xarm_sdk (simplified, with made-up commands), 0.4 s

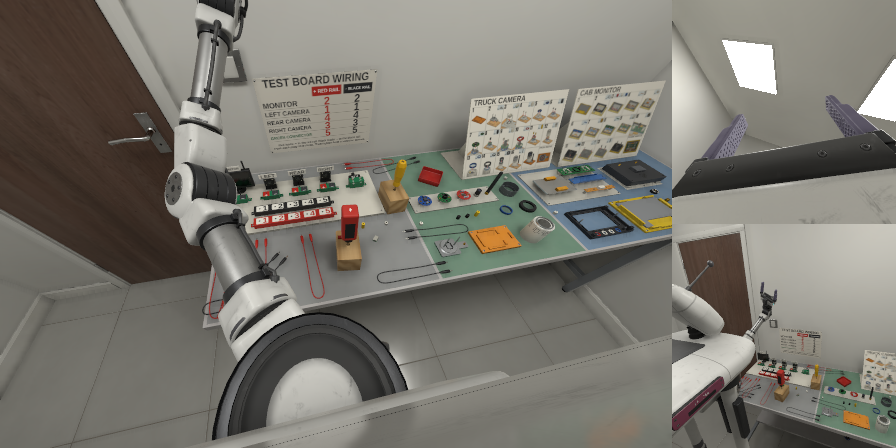R 787 4 765, -33 -34 88, 19 89 42, 110. Base. Head -11 52. Camera 244 -15 654, 60 -12 -79, -20 -98 0
arm.set_servo_cartesian([786.6, 3.8, 765.3, 25.4, -13.2, -18.4])
arm.set_gripper_position(850)
base.move(0.0, 0.0, 0.0)
head.move(-11.4, 52.2)

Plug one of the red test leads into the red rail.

arm.set_servo_cartesian([823.0, 8.4, 731.9, 25.9, -7.7, -10.6])
head.move(-11.3, 52.2)
